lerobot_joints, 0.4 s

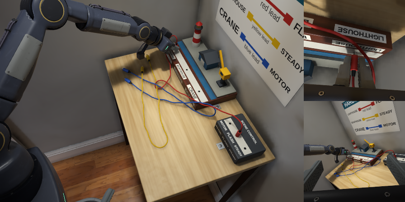R joints 13 -11 0 144 97 54 56, 366 -107 1136, 66 75 -7, 69 -64 -34, 110. L joints 35 53 10 64 -20 11 -12, 694 507 862, 70 13 -70, -19 98 0, 12. Torso joints 501. Camera 363 -184 1545, 18 55 -81, 94 -34 -2
{"right_j1.pos": 12.8, "right_j2.pos": -11.4, "right_j3.pos": 0.4, "right_j4.pos": 144.3, "right_j5.pos": 97.2, "right_j6.pos": 54.4, "right_j7.pos": 56.2, "right_grip.pos": 100, "left_j1.pos": 34.6, "left_j2.pos": 53.2, "left_j3.pos": 9.9, "left_j4.pos": 64.1, "left_j5.pos": -20.2, "left_j6.pos": 11.3, "left_j7.pos": -12.3, "left_grip.pos": 11, "t1.pos": 501.0}

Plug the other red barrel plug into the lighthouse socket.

{"right_j1.pos": 12.7, "right_j2.pos": -11.2, "right_j3.pos": 0.6, "right_j4.pos": 144.2, "right_j5.pos": 97.3, "right_j6.pos": 54.3, "right_j7.pos": 56.2, "right_grip.pos": 100, "left_j1.pos": 34.6, "left_j2.pos": 54.7, "left_j3.pos": 9.5, "left_j4.pos": 63.4, "left_j5.pos": -20.3, "left_j6.pos": 10.8, "left_j7.pos": -12.3, "left_grip.pos": 0, "t1.pos": 500.7}
